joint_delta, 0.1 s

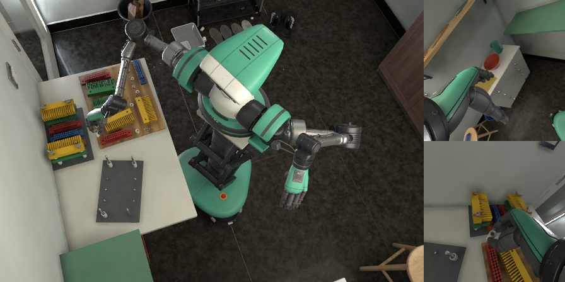R joints 73 92 -87 124 38 -67 117, 442 -423 185, 30 16 -94, 46 -89 0, 6, tips 15 31 124, 16 59 125, 7 45 62, -10 43 56, -22 42 50. L joints 93 129 -34 139 109 -98 44, 198 401 482, 1 0 -100, -87 -50 -1, 96, tips 15 12 123, 21 -106 124, 4 -106 125, -13 -107 122, -28 -104 102. Torso joints 333. Base. Camera 727 388 1766, -35 -22 -91, -65 75 7

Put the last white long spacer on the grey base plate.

R506431522497502473478494t501511497i502490496m500500500r500500500l501499501 L500500499500500500500500 B500500500
